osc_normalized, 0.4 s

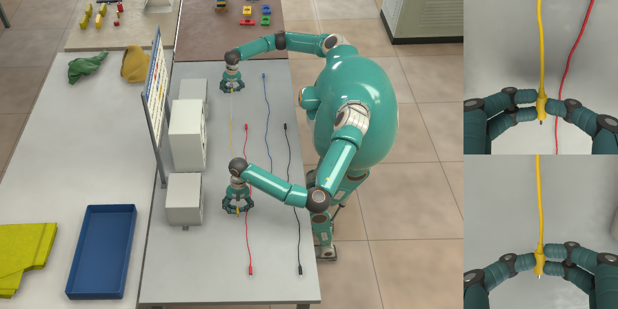R 503 -287 898, 5 -16 -99, 100 6 4, 6, tips 0 -13 129, 12 11 130, -12 9 131. L 441 444 898, 4 12 -99, -100 -5 -4, 6, tips 0 13 129, 12 -11 130, -12 -10 130. Base. Camera 351 1496 2385, 6 -67 -74, -100 -5 -4

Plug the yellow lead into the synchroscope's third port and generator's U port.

[0.000, 0.000, 0.000, 0.000, 0.000, 0.000, 1.00, 0.000, 0.000, 0.000, 0.000, 0.000, 0.000, 0.000, 0.000, 0.000, 0.000, 0.000, 0.000, 0.000, 0.000, 0.000, 1.00, 0.000, 0.000, 0.000, 0.000, 0.000, 0.000, 0.000, 0.000, 0.000, -0.018, 0.107, -0.049]
